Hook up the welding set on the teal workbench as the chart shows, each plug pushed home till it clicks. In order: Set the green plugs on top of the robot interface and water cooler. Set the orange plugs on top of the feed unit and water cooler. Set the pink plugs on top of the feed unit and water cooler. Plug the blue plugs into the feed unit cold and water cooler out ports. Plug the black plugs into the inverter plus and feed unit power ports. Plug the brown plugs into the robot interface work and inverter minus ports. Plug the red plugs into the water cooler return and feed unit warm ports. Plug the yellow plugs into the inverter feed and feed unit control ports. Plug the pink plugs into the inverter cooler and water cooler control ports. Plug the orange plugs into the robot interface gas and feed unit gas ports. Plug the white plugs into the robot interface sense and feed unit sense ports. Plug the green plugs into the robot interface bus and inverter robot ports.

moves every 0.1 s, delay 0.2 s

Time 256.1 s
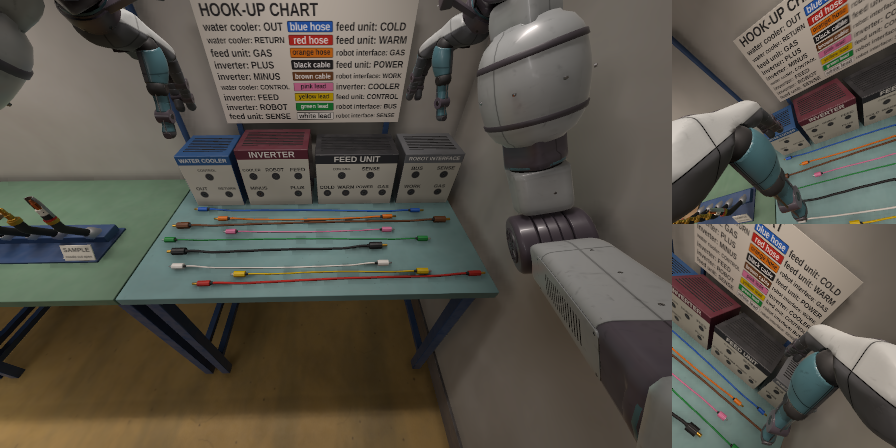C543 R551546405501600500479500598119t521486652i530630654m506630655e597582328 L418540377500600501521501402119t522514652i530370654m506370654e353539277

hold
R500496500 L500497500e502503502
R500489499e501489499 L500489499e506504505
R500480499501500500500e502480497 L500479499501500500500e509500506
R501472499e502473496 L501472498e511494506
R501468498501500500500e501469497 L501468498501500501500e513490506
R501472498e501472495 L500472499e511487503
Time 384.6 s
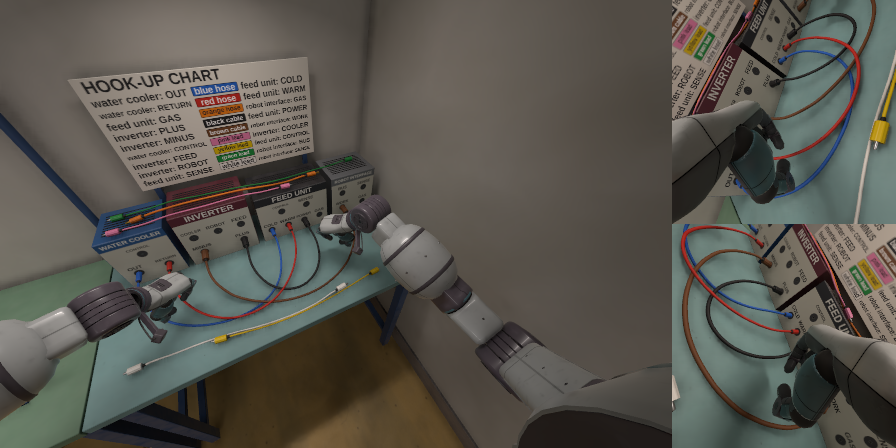C543 R499659397511595531409497541011t524536633i526581635m509554593e592636292 L383659338467594509473500404009t524462633i526421635m509446593e333577214

R532503483501519501500 L520502475503481499500
R530503484501519501500 L519503478503482499500
R528505485500518501500 L517505480502483500500
R527508485500516501500 L516507481501485500500
R526511487500513500500 L515508482501488500500
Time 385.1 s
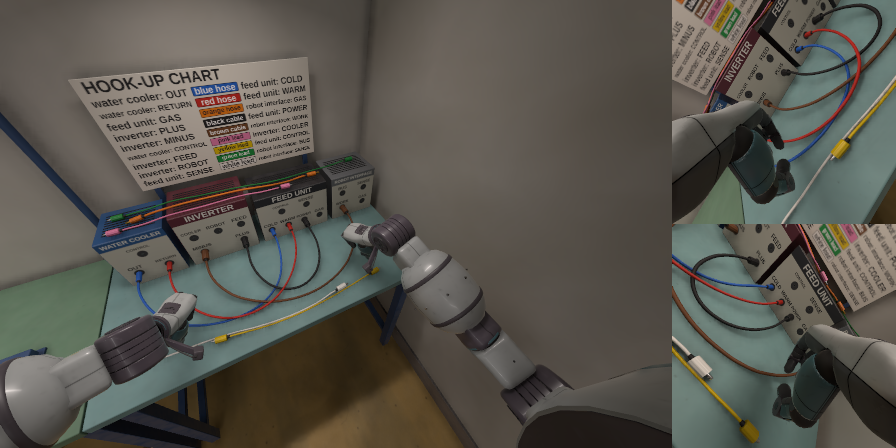C543 R520660386518595526432492573011t524536633i526581635m509554593e599643273 L396660322469595504511508401009t524462633i526421635m509446593e336586211

R521513489500507500500 L512510486500493500500
R514512492 L509510491
R508507496 L504507496
R502503499500500499500 L501503499
hold
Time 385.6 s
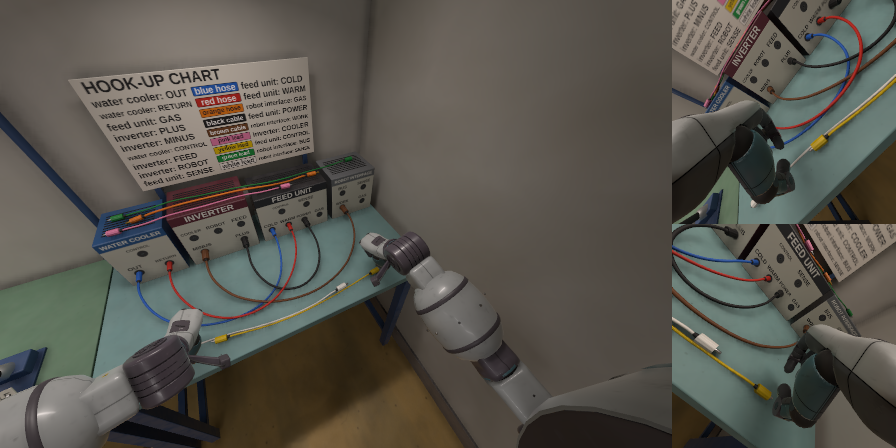C543 R532665380520595523446491584011t524536633i526581635m509554593e602645259 L403664313470595501528510405009t524462633i526421635m509446593e341596211

hold
R497509498 L501509499500499501500
R495518496 L501518499500498501500e505509502
R495525496 L501525499500498500500e506510501
R497525499500500500500 L499524501e506510500
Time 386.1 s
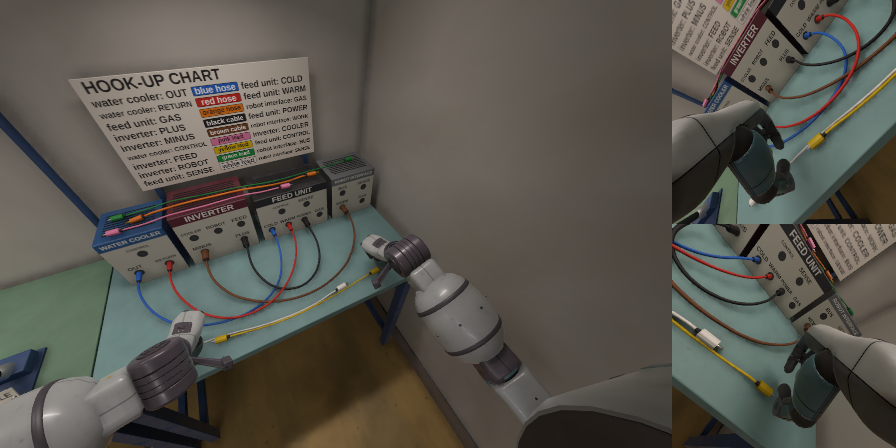C543 R532667379521595523446491584011t524536633i526581635m509554593e602645258 L403666313469595500529510405009t524462633i526421635m509446593e342597211

R498523499 L500522500500499500500e505509499
R499517499 L501516500
R500509500 L500509500
R500508499t500501500i500498500 L500508500
R500504500500500500500t500504500i501495500 L498504505
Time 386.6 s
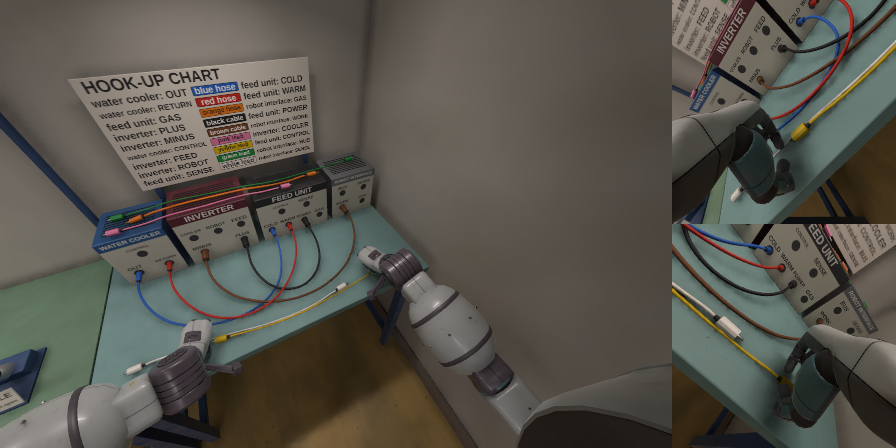C543 R531679378521595523446492584011t524536633i526581635m509554593e600647254 L404678313469595499531510406009t524462633i526421635m509446593e345603211

Ri501495500 L498501511
R500501501i501495500 L499500513
R500501500t499502500i500495500 L502500512
R500501500t500498500i500499500 L508500510
Rt501505497i501493496m500500498 L514500507
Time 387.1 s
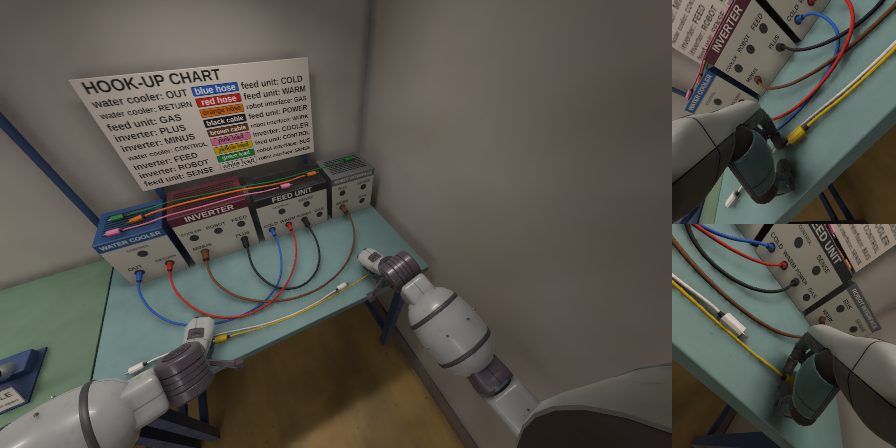C543 R531681378521595523446492584005t524540633i527575636m509554593e599647254 L403680316469595499531509405009t524462633i526421635m509446593e346605213

Rt502514493i503487492m500499496 L517501506
Rt503519490i504482489 L517500505i500501500
Ri503484491m500500496 L516500505
R500500500t502518492i503483491m500500496 L514500505e507509510
Rt502514495i503486494m500500496 L512500504
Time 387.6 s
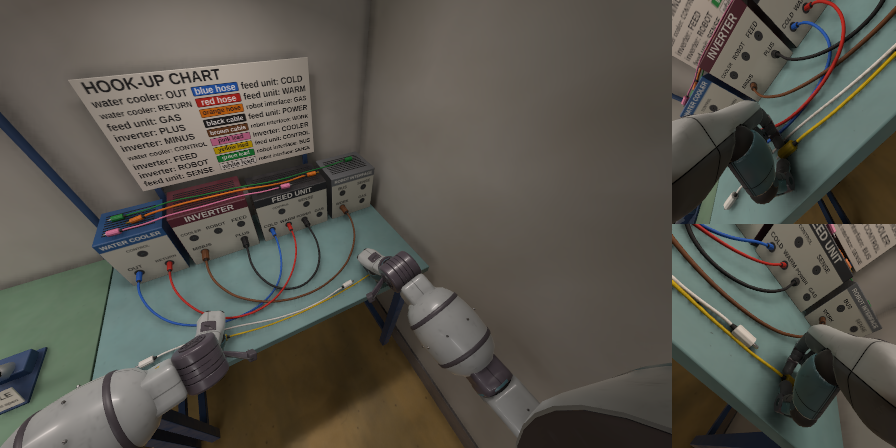C543 R531681378521595522446492584001t524541632i527572634m509554589e599647253 L410680320469595499531509405008t524462633i526421635m509446593e351611217

R500501500t501509497i497490495m500500496 L509500503i500499500
Rt503510497i494490495m500500496 L505501502
Rt504512495i500487492m500500496 L502500501
Rt504515493i503485491m500500497
Rt504517492i503483490m500501498 Lt500499501i500502500
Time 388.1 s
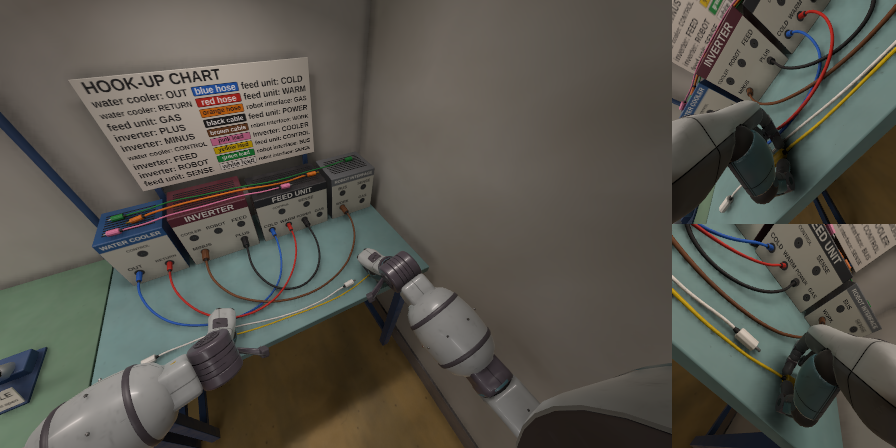C543 R531681378521595523446492584001t523542632i527572635m509554583e599647253 L415680322469595499531510405008t524462633i526421635m509446593e354615221

Rt505519491i504481489m500502498 Lt500496500i500505500
L500501500
Rt505519491i499480488 Lt500496500i501505500
Lt501499499i501503498
Lt501491496i502510495m500500497
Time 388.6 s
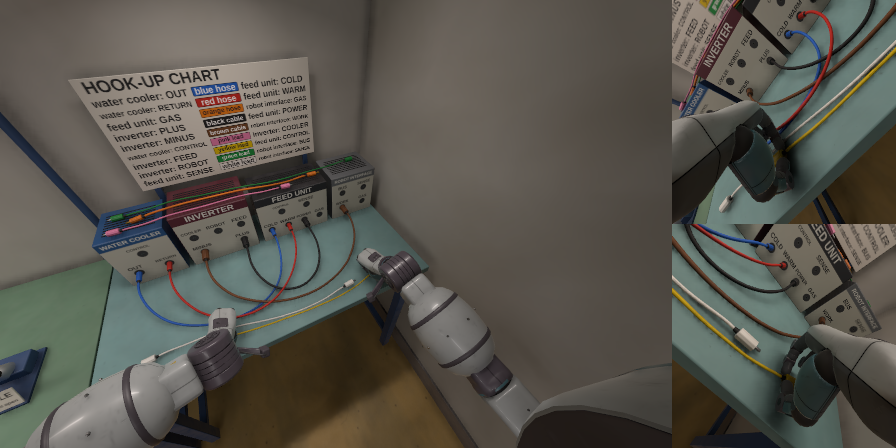C543 R531681378521595523446492584001t523542632i529572635m509556579e599647253 L416680322469595499531510405004t524460633i526424636m509446593e354615221

Lt502484492i503516491m500501496
Lt502482491i503518490m500500496
Li503517491m500500496
Lt502486494i499514493m500500496
L500502500t504485494i497516492m500500496
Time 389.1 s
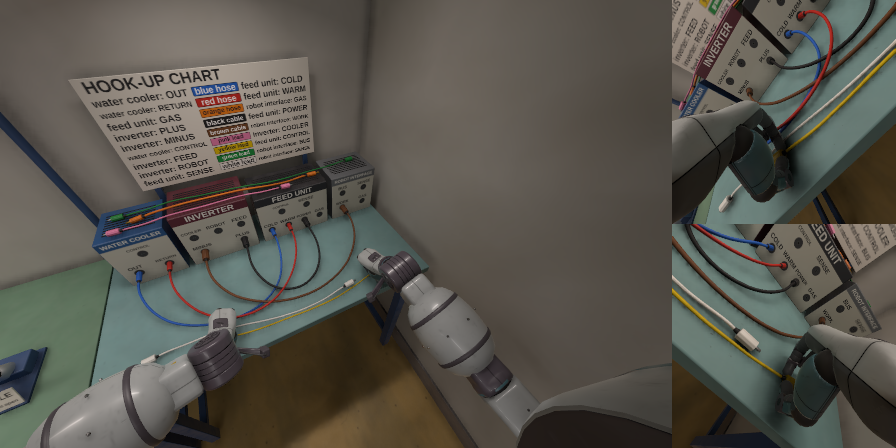C543 R531681378521595523446492584001t523542632i527572636m509556578e599647253 L416680322469595499531510405000t524457632i530427635m509446589e354615221

Lm500500496
Lt504484493i503517491m500500496
Lt504481491i501519489m500500496
Li497519489m500499497
Lt506481491
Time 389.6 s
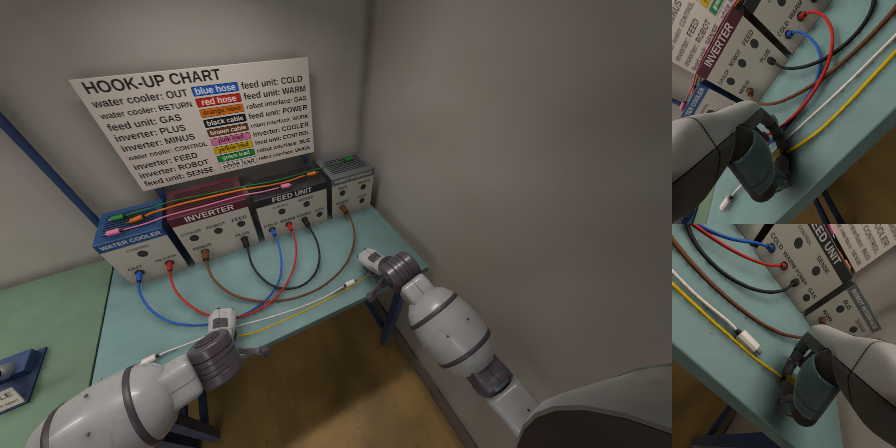C543 R531681378521595523446492584001t523542632i527572636m509556578e599647254 L415680322469595500531510406000t523457632i534428635m509446582e354615221

Li501520488m500498499
hold
hold
R500495500 L499497501
R499487500500499499500 L500490501499501500500
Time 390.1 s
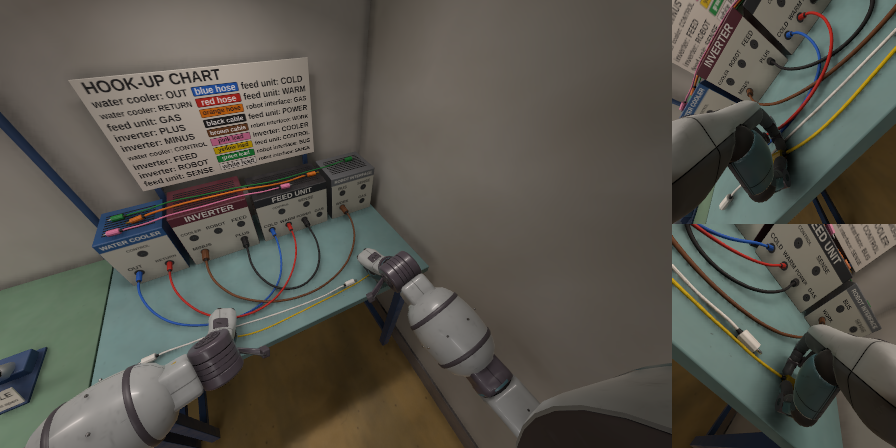C543 R531681378521595523446492584001t523542632i527572636m509556578e599647254 L416680322469595500531510405000t521457632i528427636m509444579e354615221

R497476501500496499500t505519491i504482489 L501479503500504500500t506481491
R494469502499493499500t505515494i503485492m500500499 L502471506499506500500t505485493i502516491m500500499
R488463510499490499500t504511496i502489494m500501498 L499465516499509500500t504489495i501512493m500500498e488482513
R481460520499488499500t504512495i503488493m500500499 L495462527498512501500t503490496i500511494m500500499e486477518
R475462527499486499500t503515493i503486492m500500501 L491463534498514501500t504488495i501513493e486476519
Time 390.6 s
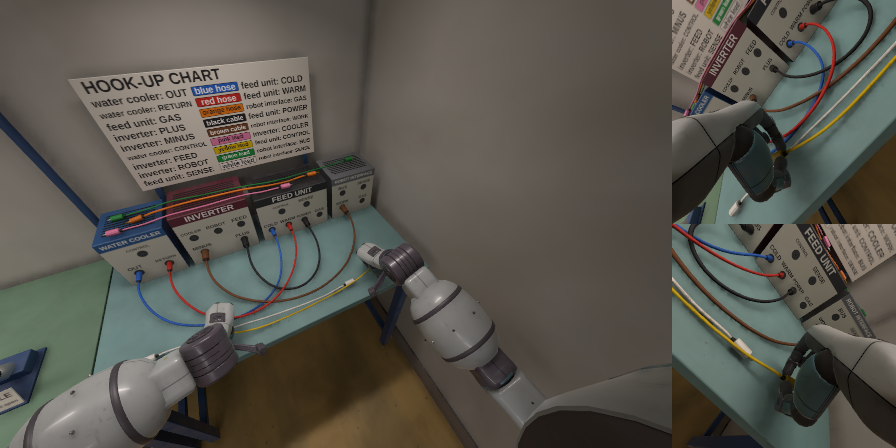C543 R529672378521595524442493581001t524542633i527572636m509556578e602645258 L416672323469595500526509404001t521457632i529427636m509444578e352612222

R471466531499485498500t503517492i503484491 L489466538498515500500t504485493i503515491m500500501e487476517
R469473531498484498500t503519490i503482489 L489473539497516500500t504483492i503517490e489478518
R468474531499483499500t503520490i503480488 L491475541498517500500t504481491i502519489e492480519
R468486526499481499500 L493485538498517500500t505480489i501520487e494484516
R468494521499481499500t503521489 L496493535498518500500i502521487e496487514
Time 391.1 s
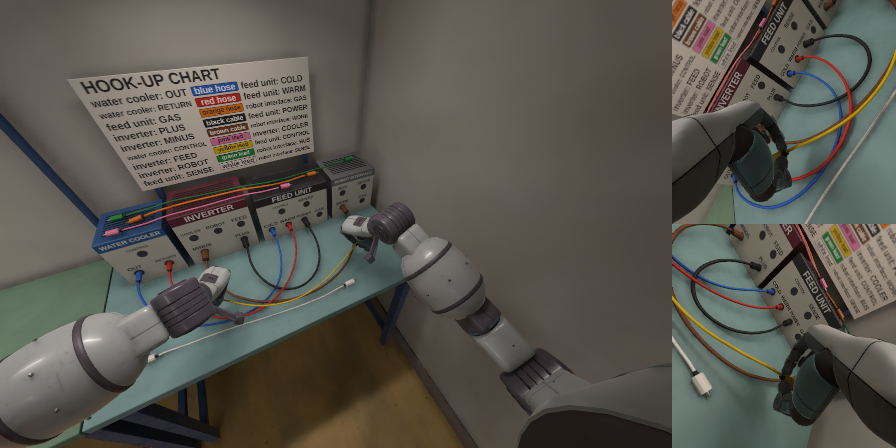C543 R516653392518594528423496563002t525542633i528572635m509556578e599637284 L412653341467594505500506400001t522457633i530428636m509444578e345600232

R468497517499481499500 L499498532498518500500e497489513
R468498514499481499500 L500499529499518499500
R468498512499481499500 L501500527498518499500
R467499510499481499500 L502500527498518500500
R467499509499481498500 L504500527498518500500
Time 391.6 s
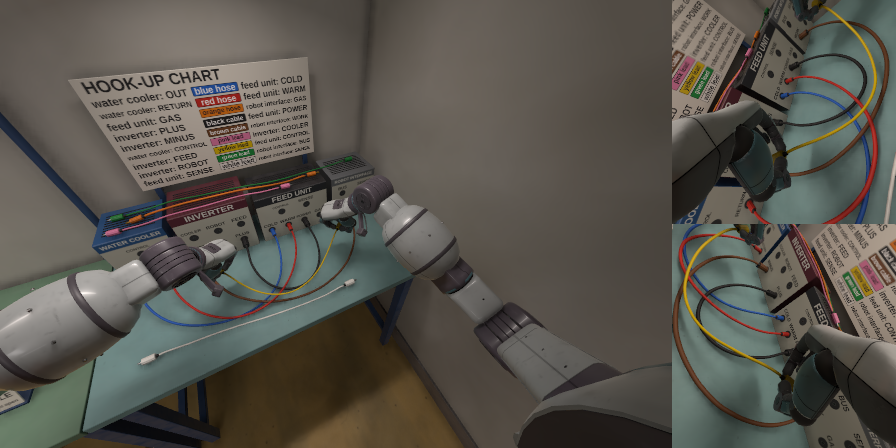C543 R498649403511594531406500533002t525542633i527572636m509556578e590629304 L410648360468594512468501405001t521457633i528427636m509444578e344594241

R468500508499482498500 L504500526498519500500
R468499507499482498500 L504500525498519500500
R467499505499482499500 L506500524498518500500
R466500502499481499500 L508502523498518500500
R466501500499481498500 L510502522498518500500
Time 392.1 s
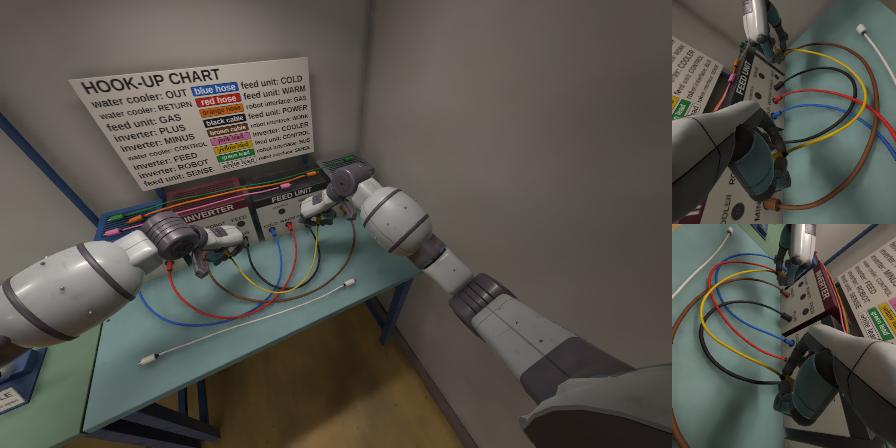C543 R481648408504595532400505499002t525542633i527572636m509556578e578622317 L413648374472594518437496422001t521457633i528427636m509444578e345590252

R465502498499482498500 L511504520498518500500
R466503497499483498500 L512504520498517500500
R470506502499486498500 L508504522498513500500
R476506510500490499500 L503502525499509500500e513497525
R484506515500495500500 L497501525499505500500
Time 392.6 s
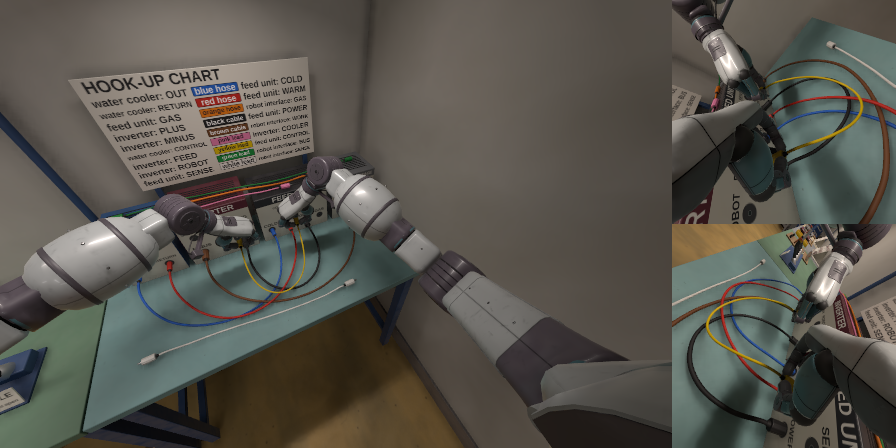C543 R463649409497595530406507468002t525542633i527572636m509556578e561615327 L418649385477595523417493445001t521457633i528427636m509444578e351589265

R490505515 L494501521
R494504512 L494501515
R496502508 L495499510
R497501504t503519490i504482489 L497499505t504483491i503518489
Rt502515493i503485492m500500499 Lt504487494i502514492m500500498
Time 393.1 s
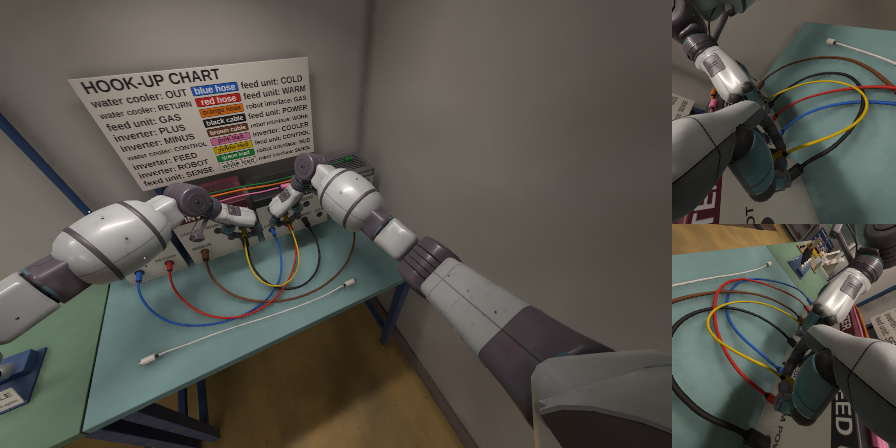C543 R453653414494596529411508456002t525542633i527572636m509556578e550609332 L418650397480595523411492455001t521457633i528427636m509444578e357588275

Rt502511495i502489494m500500498 Lt503491496i502511494m500500499
Rt502509496i502490495m500500499
L499500500m500500501
R498499501m500500501 L496500502
R496499503 L494501504
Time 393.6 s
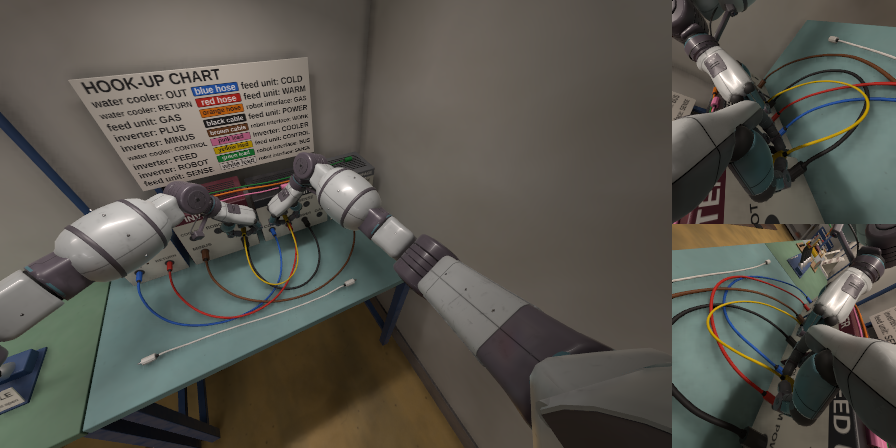C543 R452653416494595529411508456002t525541633i527572636m509556577e548609333 L417650400480595523411492455001t521457633i527427636m509444577e357588276

R496499504 L495500504
R497500504 L497500504
R498499504 L498500505
R498499504 L499500505
R498499504 L500498505
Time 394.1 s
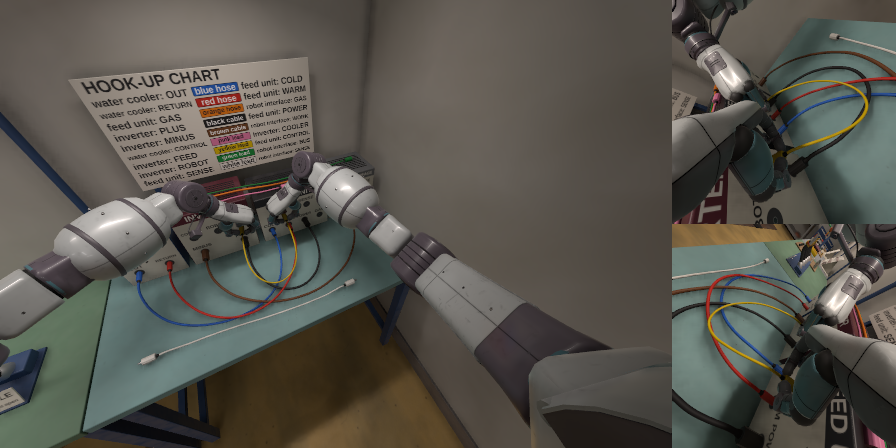C543 R451653418494595529410508456002t526541633i527572636m509556578e546607333 L414650401480595523411492455001t521457633i527427636m509444578e358588276

R497499504 L501497506t502489495i502512493m500500501
R498499504t501511495m500500501 Lt502487494i502514492
Rt500513494i502488493 Lt502484492i503515491
Rt501515493i503486492 L499499503t502482491i504517490
Rt501517492i503484491 Lt502480490i504519489
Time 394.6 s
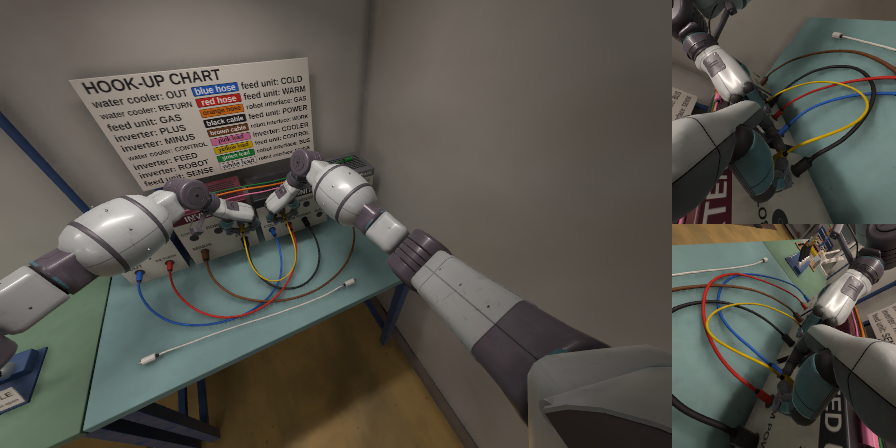C543 R450652420494595529411508456002t526541633i527572636m509556578e544606335 L414650403480595523411492455002t522458633i527428636m509444578e359588279

Rt501519490i503482489 Lt503478489i505521487
Rt502521489i504480488
hold
hold
hold
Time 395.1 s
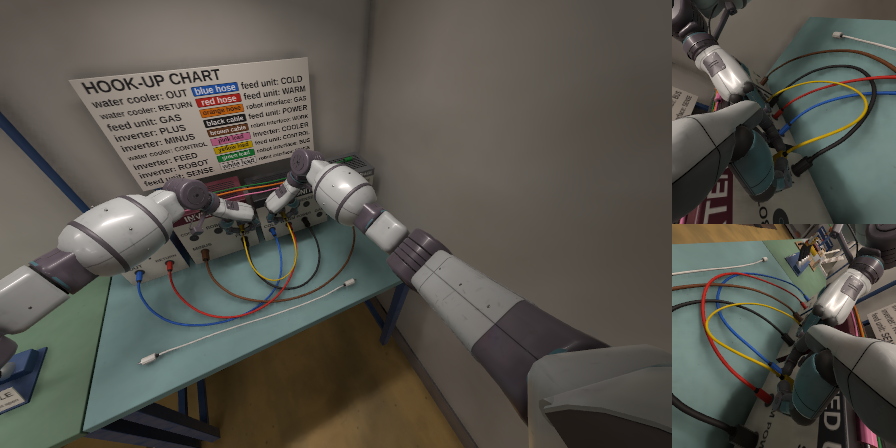C543 R450652420494595530410508456002t526541633i528572636m509556579e544606335 L414650403480595523411492455002t522458633i527428636m509444579e359588278

R500500502
R499499504 L499498504
R498498506 L499498506
R498497508 L498498508
R497498509 L497498509t501479488
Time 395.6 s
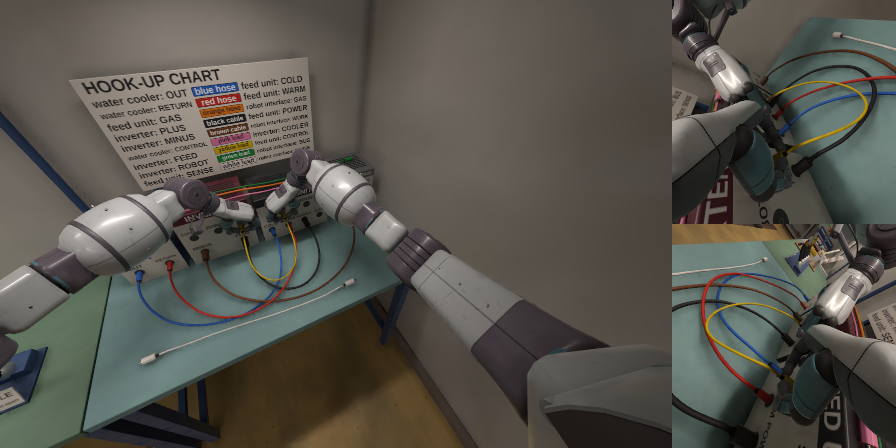C543 R450652420494595529411508456002t526541633i527572636m509556579e544605335 L414650404480595523411492455002t522458633i527428636m509444579e359588279

R497499510 L496499509
R497500510 L495499509
R497500509 L495499509t504478488
R497501508 L496500508
R498501508
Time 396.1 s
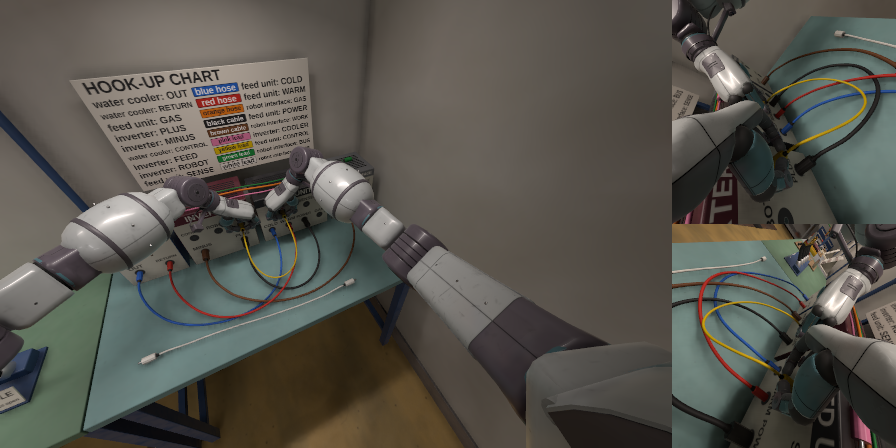C543 R449651422495595529411508456002t528542633i527572636m509556579e541603337 L414649406480595523411492455002t523458633i527428636m509444579e360588281

L496501506
hold
hold
hold
hold
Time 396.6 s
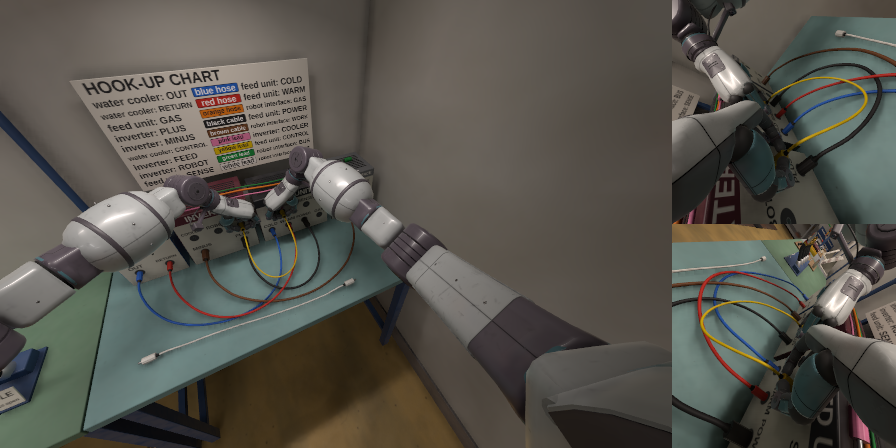C543 R448651423494595529411508456002t529542633i528572636m509556579e541603337 L414649407480595523411492455002t525458633i527428636m509444579e360588281

R499502505t499511495i502489494 L496501505t500488495i502511494
R499502503t499500500i500499500 L497502503t499500500i500501500
R500502502t500499500i500501500 L498502502t500501500i500499500
R500502500t500499500 L498502501500500500500t500501500
Rt500499500i500501500 Lt500501500i500499500
Rt500499500 L499501500t500501500i500499500
R500499500t500495500i499505500m500500501 L500499500t500505500i499495500m500500501
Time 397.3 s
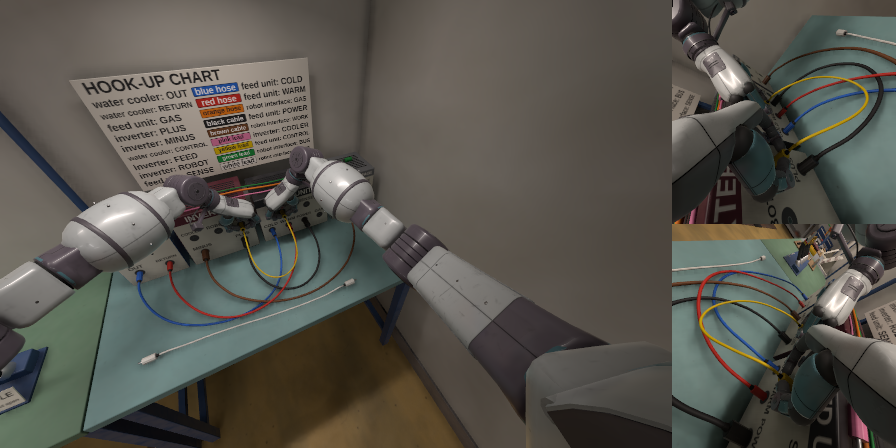C543 R449651422494595530411508456004t528540633i528574636m509556579e542604336 L414649406480595524411492455004t525460634i527426636m509444579e360588280

R500496499t498492501i498509499m500499506 L500496499t500508501i499492499m500501506
R502490496t497493500i498507499m500500507 L501490497t499506500m500500507
R504484493500501500500t497499500i499503500m500500507 L503484493500499500500t499501499i500498499m500500507
R506477490500504500500t498503500i500499500m500500507 L503478487501496500500t499498499m500500507
R508474489500508501500t499503500m500499506 L499475483501492500500t500498500i500501500m500501506
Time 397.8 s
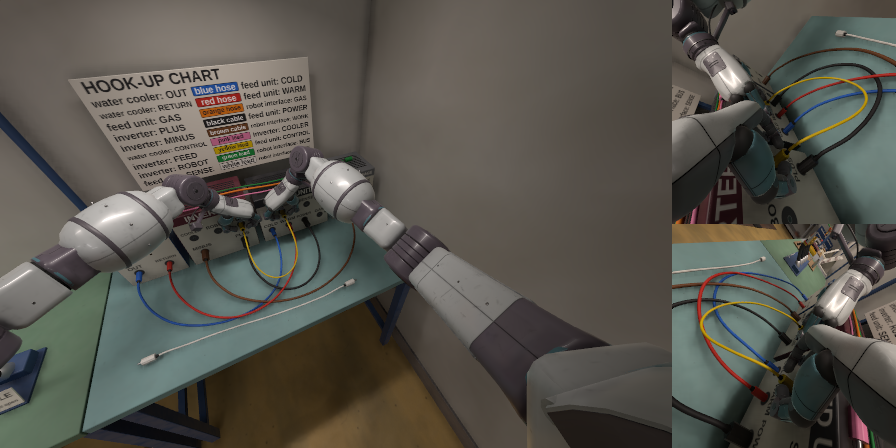C543 R449650421495595529411508456015t526533634i526582635m509556584e543604335 L414647405480595524411492455015t525467634i526418635m509445584e360587279

R508475489501513502500m500499504 L491476480501487499500m500501504e480488479
R508480491501517502500m500499502 L483481478502483499500m500501502e478489474
R507483493500518502500 L478485476502482499500
R506484494500518502500 L475486477502482499500
R506486495501518502500 L474487478502482499500
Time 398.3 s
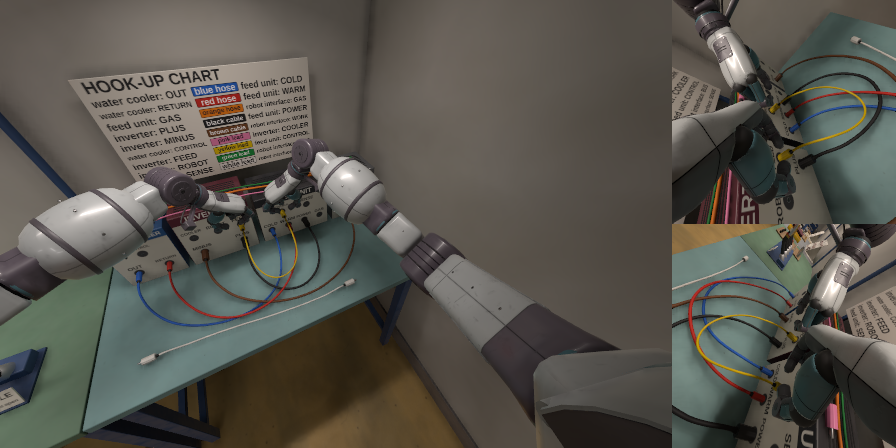C543 R453638416499595531404507474012t525535634i526581636m509555592e553608333 L410636396476595522421494439012t524465633i526419635m509446592e350582270

R507486496501518502500 L473488478502482499500
R507486496501518503500 L472489478502482500500
R506486497501519502500 L470487478502482500500
R505487498501519502500 L469487478502481500500
R504486499501518502500e497508494 L467487479502481500500
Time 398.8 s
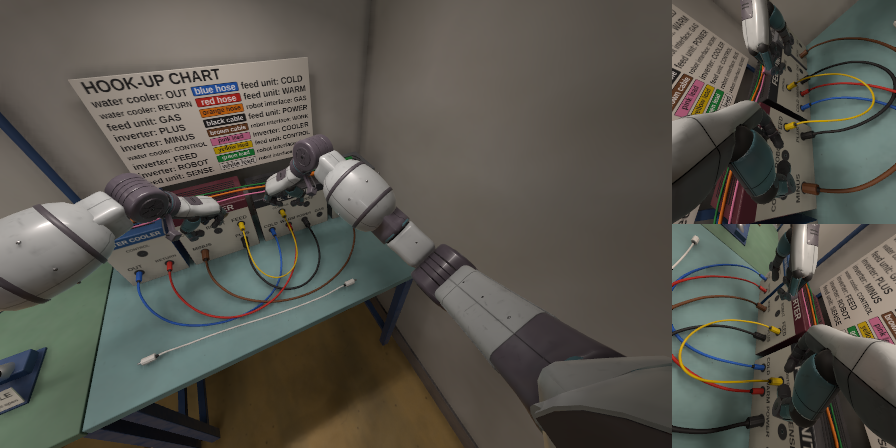C543 R457630413505595531400503508011t525536634i526581636m509554592e559613329 L396629383471594516446498416012t524465633i526419635m509446592e341579254

R503485500501518502500 L467487482502482499500
R502485502501518501500 L467486486502482499500
R500486507502518501500 L465486491502482500500e493488487
R498487512501518501500 L463487494502482500500
R496486516501518501500 L461486498502481500500
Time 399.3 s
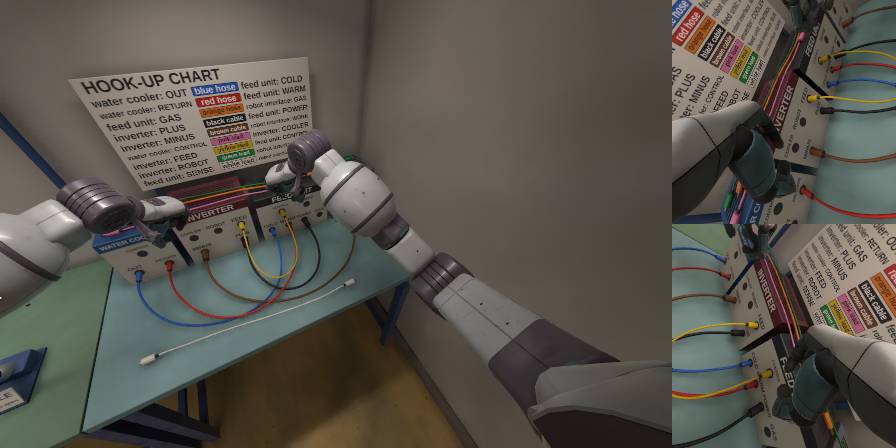C543 R460622413512595529409499542011t525536634i526581636m509554592e557617326 L378622372469595510478503402012t524465633i526419635m509446592e335574240

R494485518502519501500e485486511 L459485501502481500500
R492486520502519502500e493476517 L458486503501482500500
R492487522501518502500e495471521 L458486504502482500500
R493488523501518502500e487476516 L458488506502482500500
R493492523501517501500 L459493507502482500500
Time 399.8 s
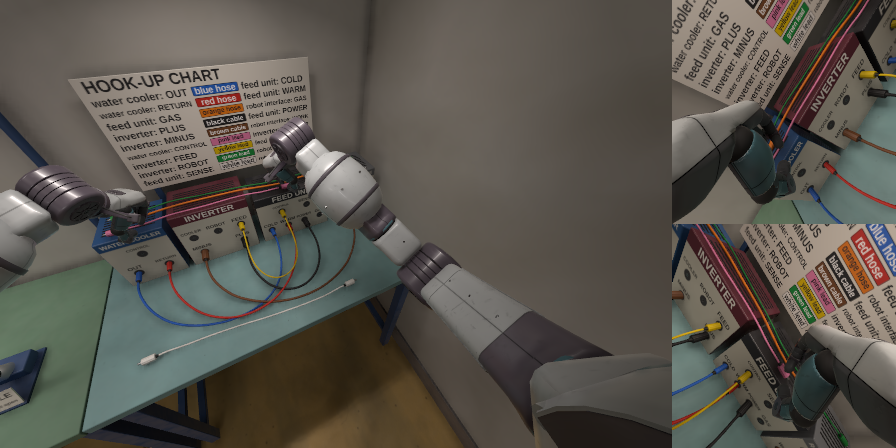C543 R458615421519595526430495571011t525536634i526581636m509554592e550611331 L357614371468595502513506401012t524465633i526419635m509446592e334570237

R493496522502515501500 L464495509502484500500
R494500519502512501500 L469498510501488501500
R496506516501507501500 L477501510500494501500
R497507513 L484501509501498501500
R499506507 L493501505
